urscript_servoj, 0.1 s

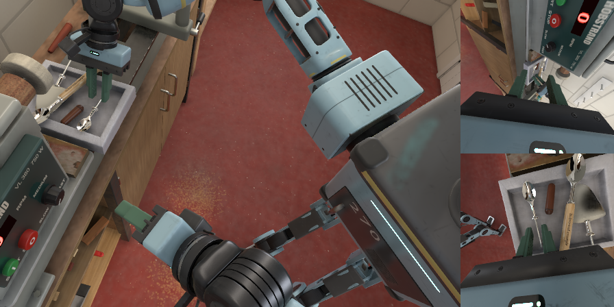R joints 6 112 0 81 135 -64 118, 472 -578 192, 26 27 -93, 72 -70 0, 18. L joints 133 -2 -94 77 -83 36 -66, 524 -241 336, 29 -76 -58, 35 -48 81, 40. Torso joints 428. Camera 556 -113 798, -40 -30 -87, -84 50 22
servoj([0.1068, 1.9502, 0.0000, 1.4075, 2.3482, -1.1112, 2.0623]) # right
rq_move(213) # right
servoj([2.3241, -0.0284, -1.6419, 1.3448, -1.4455, 0.6310, -1.1530]) # left
rq_move(162) # left
set_torso([0.428])

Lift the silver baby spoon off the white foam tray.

servoj([0.0685, 1.9471, 0.0163, 1.4138, 2.3452, -1.0811, 2.0659]) # right
